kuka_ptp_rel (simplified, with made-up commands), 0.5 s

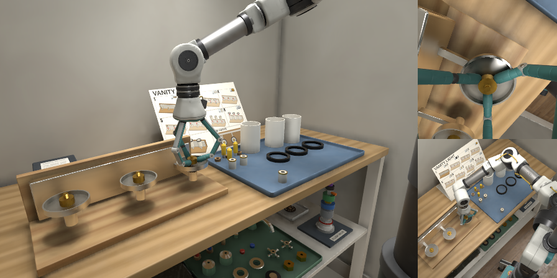R joints 84 29 -114 83 -92 63 68, 520 -86 78, 0 0 -100, -98 21 0, 21, tips 0 -16 166, 15 8 166, -15 9 166. Torso joints 513. Base. Camera 36 349 369, 66 -69 -30, -73 -68 -3

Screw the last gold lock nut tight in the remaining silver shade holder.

PTP_REL {A1 -0.86, A2 0.38, A3 1.10, A4 -0.11, A5 -0.54, A6 0.40, A7 58.10}
GRIP(6.4)
SET_torso({t1 1.1})
